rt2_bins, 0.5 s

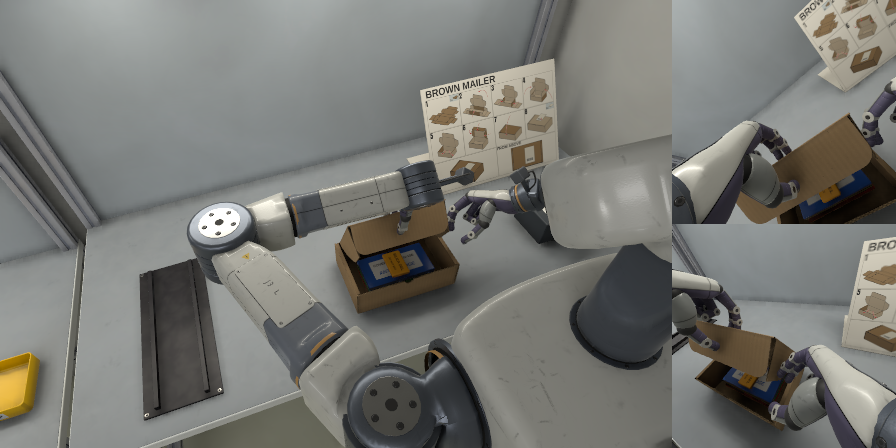R 457 -125 144, -17 67 -72, 98 13 -12, 36, tips 15 21 124, 24 73 126, 6 73 125, -10 40 66, -21 39 59. L 501 11 194, 1 0 -100, -100 2 -1, 36, tips 15 -19 124, 24 -70 125, 6 -70 124, -10 -41 63, -21 -40 57. Base. Camera -62 303 868, 65 -18 -74, -33 -94 -5

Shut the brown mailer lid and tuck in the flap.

0 121 102 125 127 137 151 160 128 128 128 128 128 127 128 128 128 128 128 128 128 128 128 107 128 106 128 100 128 201 128 129 128 127 127 128 128 128 128 128 127 126 127 127 125 128 128 128
